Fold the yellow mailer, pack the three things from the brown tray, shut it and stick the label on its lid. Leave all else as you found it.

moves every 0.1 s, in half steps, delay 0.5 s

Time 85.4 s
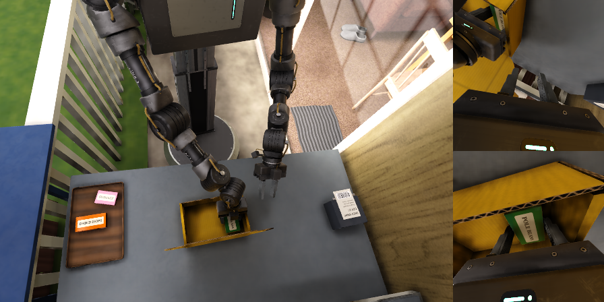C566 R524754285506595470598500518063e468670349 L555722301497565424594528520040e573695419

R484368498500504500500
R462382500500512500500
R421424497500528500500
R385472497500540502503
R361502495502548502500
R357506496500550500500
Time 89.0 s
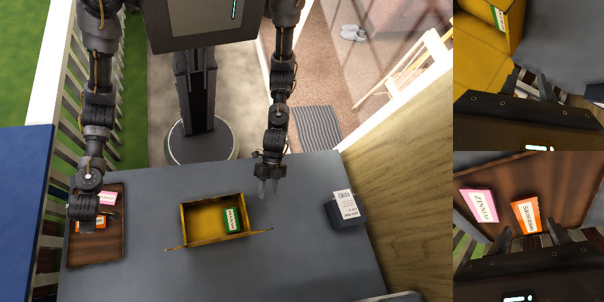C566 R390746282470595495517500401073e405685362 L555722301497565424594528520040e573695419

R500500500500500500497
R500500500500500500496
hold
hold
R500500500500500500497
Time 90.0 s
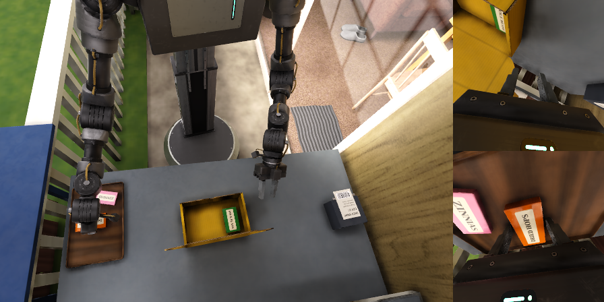C566 R388754282470595495517500401066e405685361 L555722301497565424594528520040e573695419

R500498500500500500497
hold
R500500500500500500497
hold
R500500500500500500497
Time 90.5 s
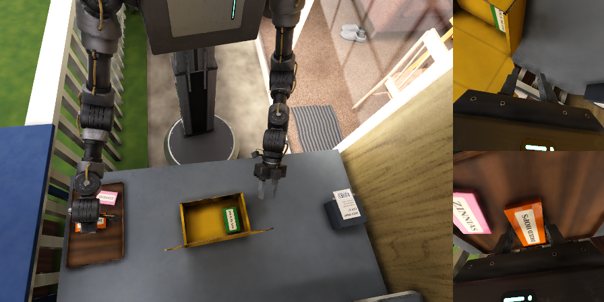C566 R388754282470595495517500401060e405685361 L555722301497565424594528520040e573695419

hold
hold
hold
R504448500500498500500
R512398499500494500500
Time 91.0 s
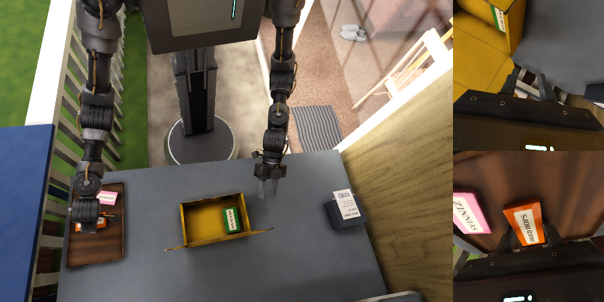C566 R388753282470595495517500401054e405685361 L555722301497565424594528520040e573695419

R536376494498478500500
R566396495500460502500
R600430491500440502500
R623460486502428500500
R637486485502420500500
R635492483500420500500
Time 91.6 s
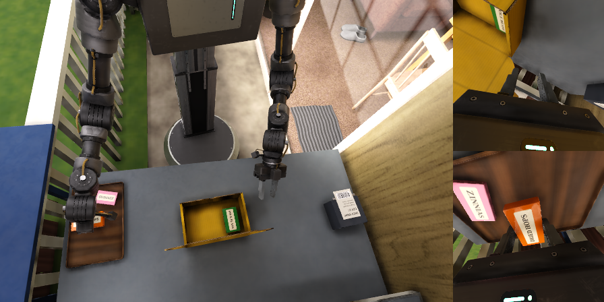C566 R391738281471595492523499403053e405686363 L555722301497565424594528520040e573695419

R637496487500418500500
R637496487500420500500
R638498489500420500500
R638498491500422498500
R638498495500432498500
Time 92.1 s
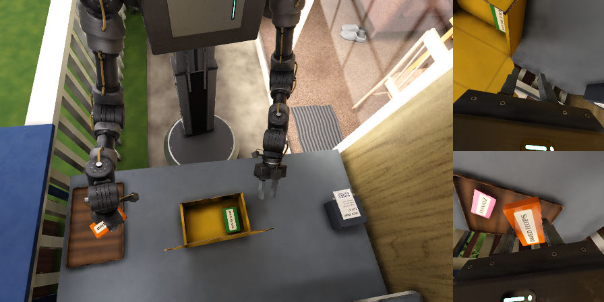C566 R420728279479595477574500433053e415689365 L555722301497565424594528520040e573695419

R639502499500442498500
R639504505500458500500e545482473
R638508511500472500500e541480471
R634508515500486500500e539480472
R633512520500494498500
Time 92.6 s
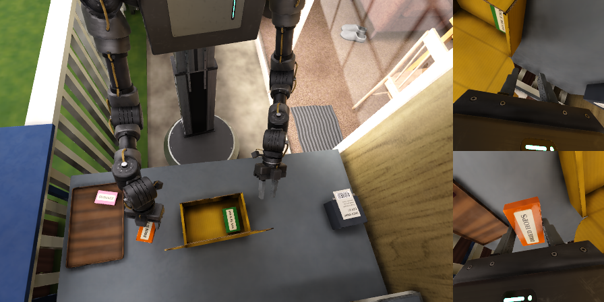C566 R455728276498595469600500495053e431690363 L555722301497565424594528520040e573695419

R627512520
R613512518
R578506512
R537502506
R508500503
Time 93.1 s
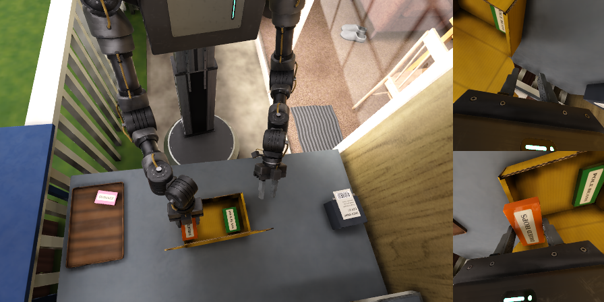C566 R490730279505595469598501518053e442685356 L555722301497565424594528520040e573695419

hold
hold
hold
hold
R500542500
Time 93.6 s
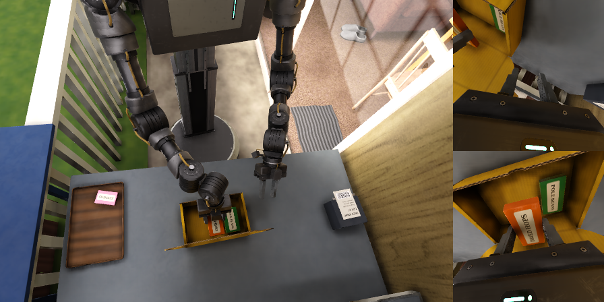C566 R507731282505595469598500518053e450681353 L555722301497565424594528520040e573695419

R500582500
R498602500
R500590498
R500566500
R500536500
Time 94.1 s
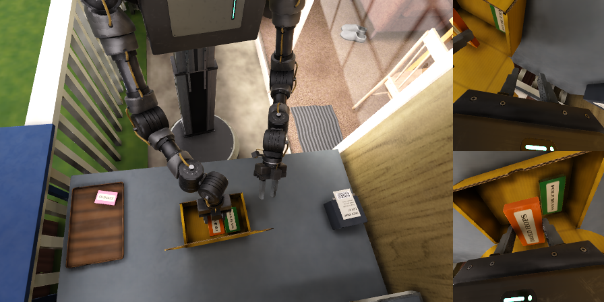C566 R507734282506595469598500518053e450681353 L555722301497565424594528520040e573695419

R498514502
R498504502500500500506
hold
hold
hold
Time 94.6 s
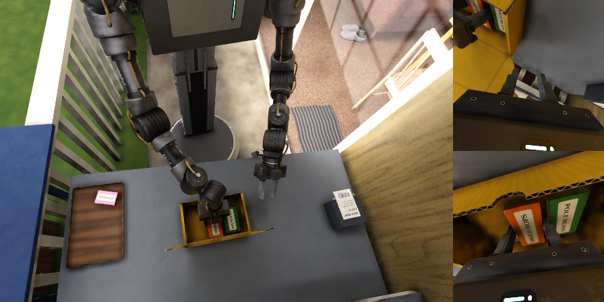C566 R507753282506595470598500518053e451679351 L555722301497565424594528520040e573695419

hold
hold
R500446500
R498394500
R484368502500508500500
R463384508500518500503
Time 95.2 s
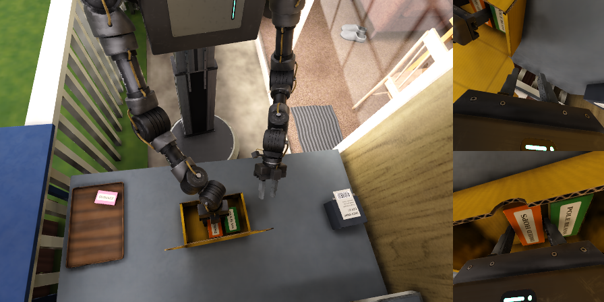C566 R506754282506595470598500518059e451679351 L555722301497565424594528520040e573695419

R423426516502540500500
R384472523502560498500
R360502527504572498500
R356508530504574498500
R357510532504576500500
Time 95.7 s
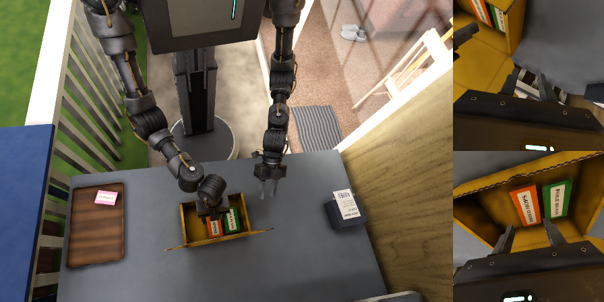C566 R503731282504595469599500513059e448682355 L555722301497565424594528520040e573695419

R357510534502576500503
R361508533502574500500
R359508534502574498500e442512537
R363508533504574498500
R363508533504574500500
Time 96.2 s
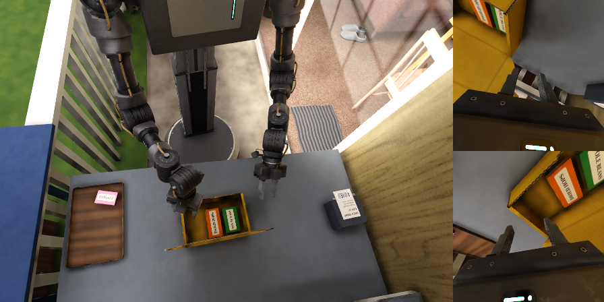C566 R471729289489596474590498456062e432690365 L554722301497565424594528520040e573695419

R363508533502574500500
R365508533502572500504
R371508532502570500500
R382506529502564500500
R420504521502544500500
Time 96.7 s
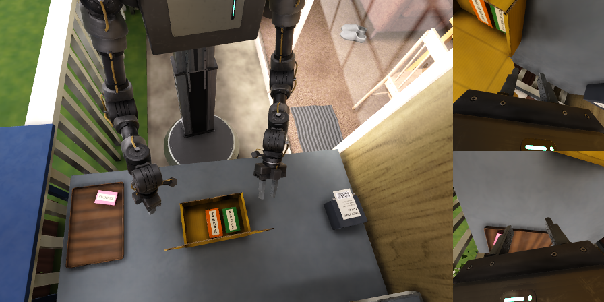C566 R436731297478597487545498411065e417693374 L555722301497565424594528520040e573695419

R461502510502522500500
R490500503
hold
hold
R500500500
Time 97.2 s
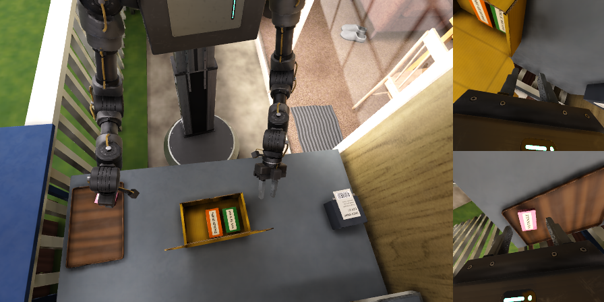C566 R406733304476597502491500400069e407693379 L554722301497565424594528520040e573695419

hold
R496520500
R490552503
R485578506
R482586504
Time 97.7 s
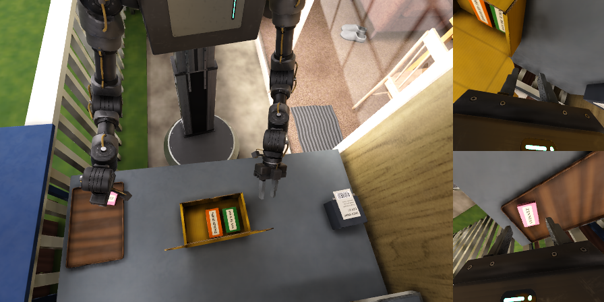C566 R405733305476597503488500401069e407693379 L555722301497565424594528520040e573695419

R484574504
R488552503
R494528501
R498510500
hold
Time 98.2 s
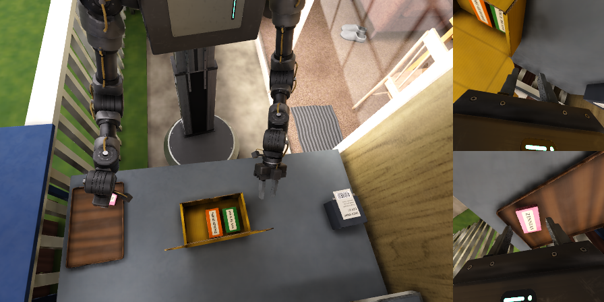C566 R402746305476597503488501401069e408694381 L555722301497565424594528520040e573695419

hold
R500500500500500500497
R500500500500500500496
R500500500500500500497
hold
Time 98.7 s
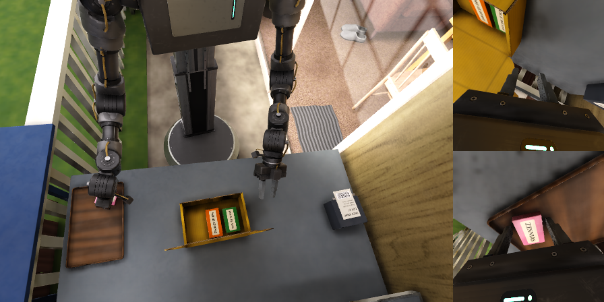C566 R401754306476597503488500401069e409694381 L555722301497565424594528520040e573695419

R500500500500500500497
hold
R500500500500500500497
hold
R500498500500500500497
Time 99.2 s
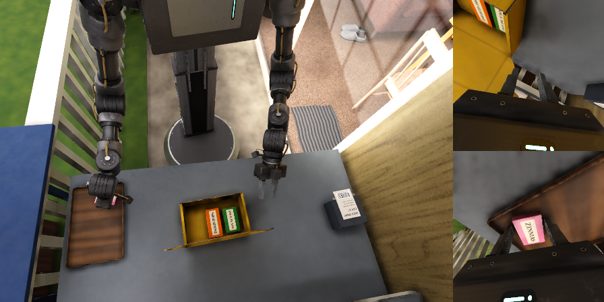C566 R401754306476597503488500401063e409694381 L555722301497565424594528520040e573695419

hold
R500500500500500500497
hold
R500500500500500500497
hold
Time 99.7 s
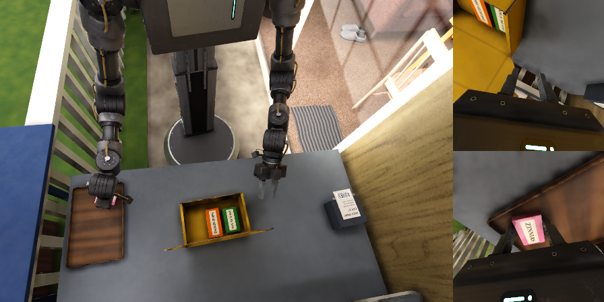C566 R401754306476597503488500401054e409694381 L555722301497565424594528520040e573695419

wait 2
R502446498498496502500
R510394495498490504500
R534376482499472506500
R561396471501450508500
R582432459503430510500
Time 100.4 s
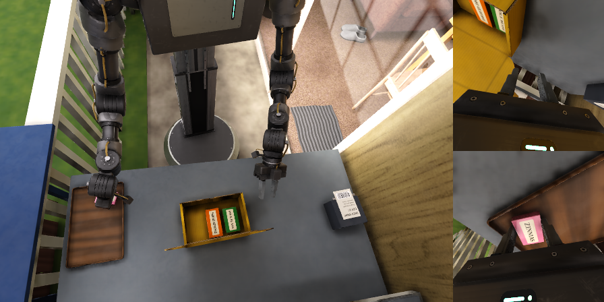C566 R401754306476597503488500401051e409694381 L555722301497565424594528520040e573695419

R591464452505422510500
R597486451505420510500
R599494451505418508500
R597496453506418503500
R599498453508418501500
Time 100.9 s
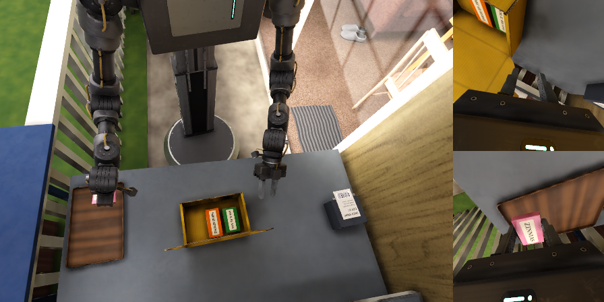C566 R411730300471595494521500402051e406692377 L555722301497565424594528520040e573695419

R601496453508418499500
R602498455508420497500
R610498458507420493500
R621502463507422491500
R630506476505432491500
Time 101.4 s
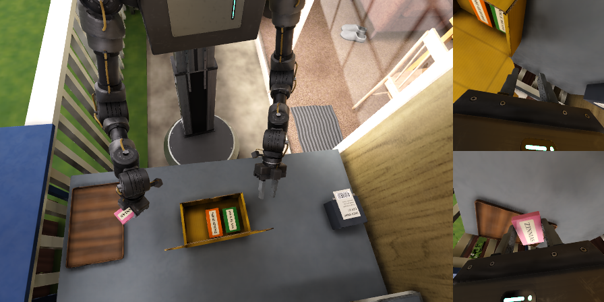C566 R436728288476595479580507440051e417691368 L555722301497565424594528520040e573695419

R634510491503448492500
R632514510501470492500
R619514521501486492500
R577512520
R535504510
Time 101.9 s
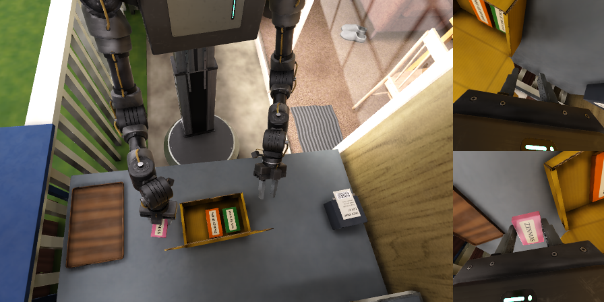C566 R465728278496597475600505504051e436688361 L555722301497565424594528520040e573695419

R508502503
hold
hold
hold
hold
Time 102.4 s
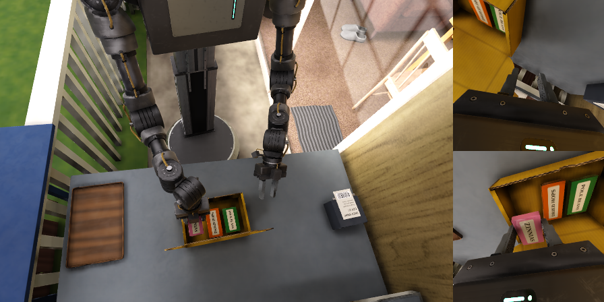C566 R489731281504597476598500518051e446685359 L555722301497565424594528520040e573695419

R500540500e485498490
R500582500
R498602500
R500590498
R500566500
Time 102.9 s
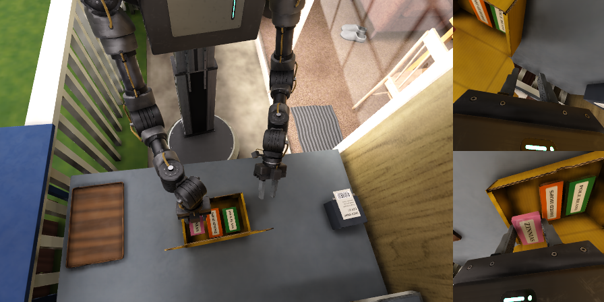C566 R489731282505597476598500518051e446686359 L555722301497565424594528520040e573695419

R500538502
R498516502
R498504500500500500506
hold
hold
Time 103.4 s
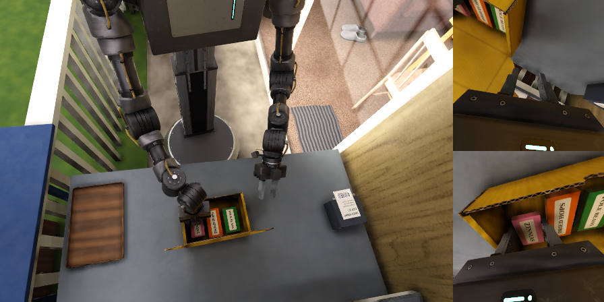C566 R489752281504597477598500518051e443684355 L555722301497565424594528520040e573695419

hold
hold
hold
R500448502493498509500 L498492486498512498500
R496396502486498518497 L499486470498526498500
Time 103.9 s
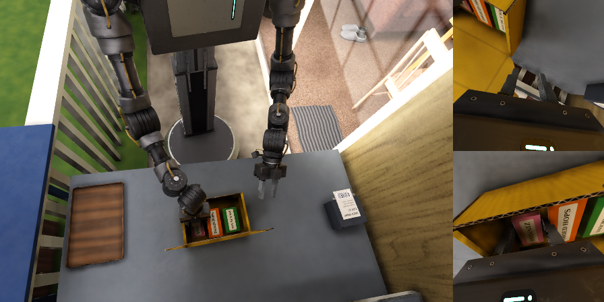C566 R489754281504597477598500518057e443684355 L555722301497565424594528520040e573695419

R489368505469498526500 L502480462494532503500
R473376511455498527500 L502482466493534507503
R437410511447496516497 L500482466493534507500
R398448503451496495500 L498480466492534505500
R375476494460494468497 L496480464494532499500
R378480485468488451500e304460548 L496480466495532490500
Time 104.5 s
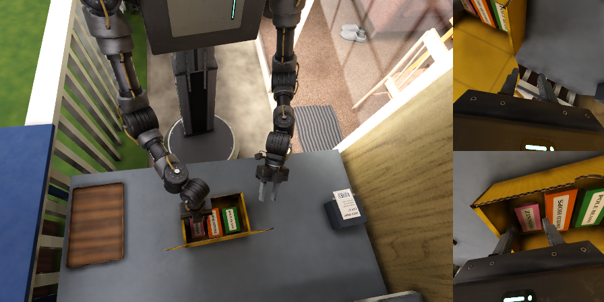C566 R488737282495594466598511518054e438685356 L555720296487563423596528507040e575693414

R413470463479466456497e350458543 L498482468496532482500
R456458445489446469500e402448505 L503482470495530476500
R495456432498432482500 L504484467499530472500
R514460428501426492500 L504484463501532470500
R524460425500422502500 L502484462501532472500
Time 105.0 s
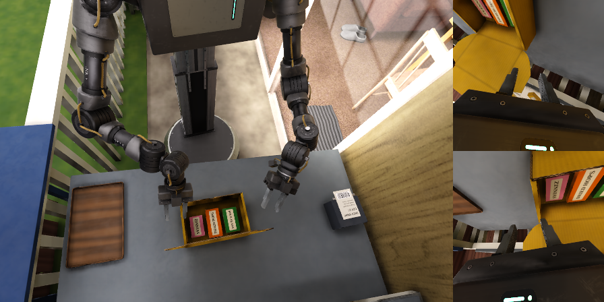C566 R465723281506574434598507517048e395679357 L554715287465559427593528478043e583686401

R524460429497426508500 L500484466499532476500
R515468452497448506500 L500486480500522486500
R508482481
L500500502
hold
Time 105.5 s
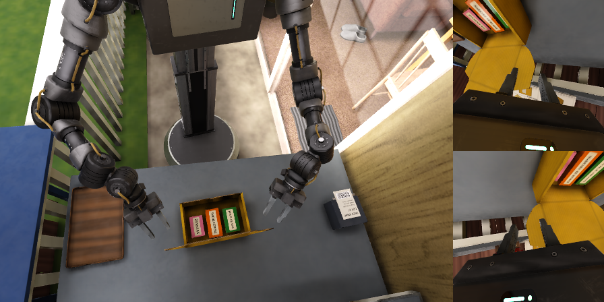C566 R463713265552568448574496568045e384664347 L555711279460566437588507452043e588673385

hold
R519522486498500500500 L488522481
R536542476498498500492 L478540466498500498495
R534538478 L478538468
R517520488500502500483 L488520483498498500485
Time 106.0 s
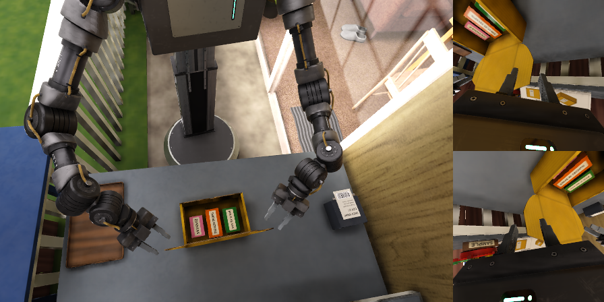C566 R465709260560569460556499583045e388658338 L555709276459569441583501444043e589667379

R507506511498506500500 L489508509500496500500
R508502533498506500487 L481502530500492500487
R513500547 L470500541500496500500
R524500552500500500492 L458500541498500500492
R524502540498508498500 L461502530496492500494
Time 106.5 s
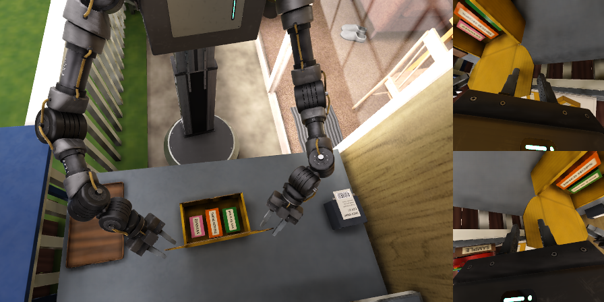C566 R470716255561569460556499583028e396660336 L551716271459569440583501444028e584666375

R517504526496522498495 L474504519494478499495
R512502521494532497500 L479502514492468501493
R510504519492538497500 L483500514492464501500
R508504515491540495500 L487500511492460501500
R509504513493540495500 L485502510492460503500
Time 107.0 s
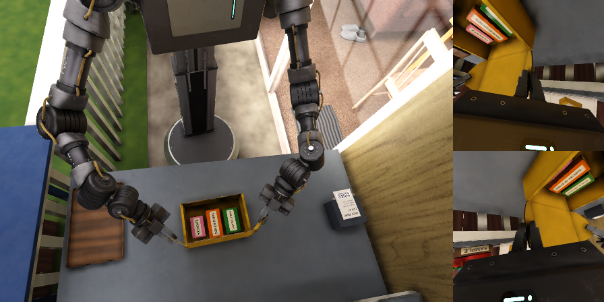C566 R473716265558568456560500580008e392664342 L545716279462568437585500448006e583675384

R511504513493540495500 L485504508492460505500
R511504511491540495500e530536533 L485504506490460505500
R513506513491540493500e537532526 L483504506490460505500
R513504511491540493500e544526515 L483502506490460505500
R513506511491540493500 L482502504490462505500
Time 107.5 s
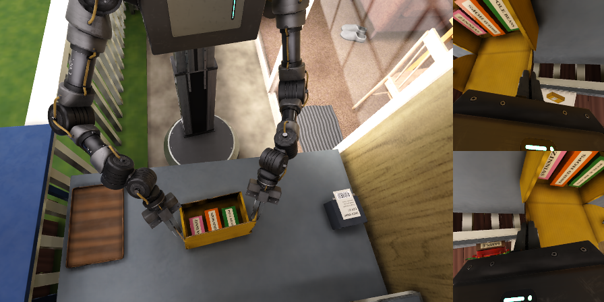C566 R476717269543564436581503558002e393675352 L540717282485564425597496477002e576685396

R513506509491536493500 L484504504490464505500
R507512511483522492500 L489508507482478502500
R500516516473508493500 L493512513474492499500
R496518521467500496500 L496516519469500495500
R496518521467500496500 L496518519469500495500
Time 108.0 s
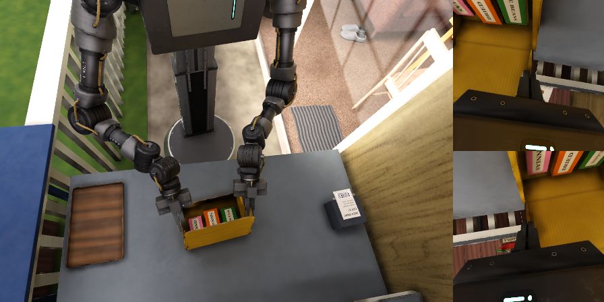C566 R480718272520558421597501525002e404682358 L536718284511557419599498513002e565687396

R498520516467502496500e521518526 L496520517467500496500
R497522512467502496500 L498522514467500496500
R497522512467502496500 L498522514467500496500
R497522512470500497500 L498522514472500497500
R497514508482502498500 L497516510482500498500
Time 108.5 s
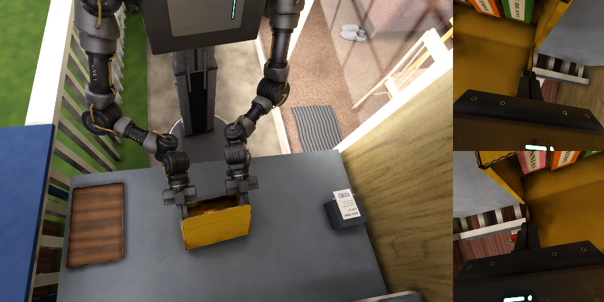C566 R480721277516539409599498516002e410686362 L534721287520539410597500522002e560689399

hold
hold
R500500498500500502500 L500502500
hold
hold
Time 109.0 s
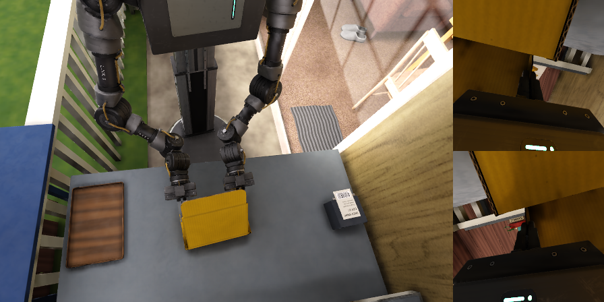C566 R479726280517514402599497517002e416691368 L534726290522514403598501522002e552691402

hold
R502500498500502502520
R499498506500502500500 L500504500
R489492547499498494500 L500506498
R473482587499494488513e440506543
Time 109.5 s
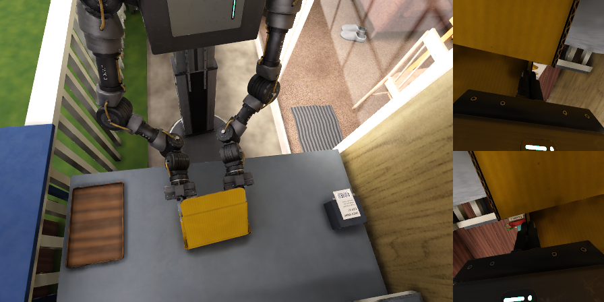C566 R479726280517514402598497517002e416691368 L534726290522514403598501522002e552691402

R449468584500494480500e412494538
R427454546503494475500e395474516
R423444498514486482500e369440478
R434440471526472497500e351404444
R462442462534460514500e357374421
R485452470535452528500e380356415
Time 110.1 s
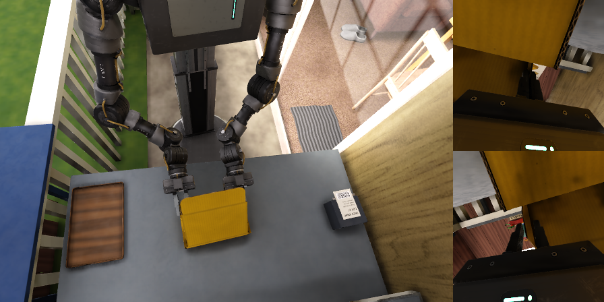C566 R476724291520513403598492519021e406691374 L533726290522513403598501522002e551691402

R500462478532450537500e412356417
R502468482531450541500
R504468483527448545500
R506464481522444550505
R512462479512442553500
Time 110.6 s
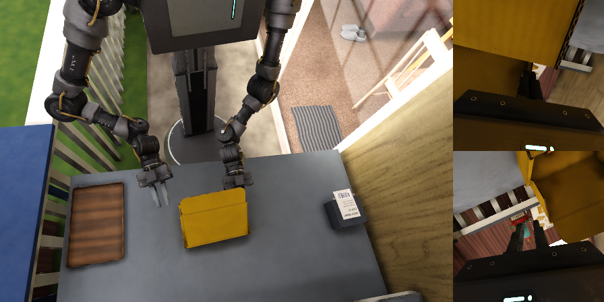C566 R462710289540529413592484536021e374667361 L533726290522513403598501522002e551691402

R517460476504438554511
R529460473494436553500
R541460469484434554507
R553462470478434555500e590444420
R563462473476434557509
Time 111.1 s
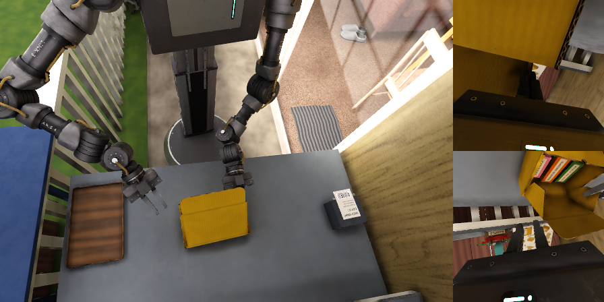C566 R463701284554563444569504572022e368640343 L533726290522513403598501522002e551691402

R583474491480448557500
R606486512486468556508
R622498531489488545500e697460442
R623502539492500533500e693448463
R586504529494504519500e631454482
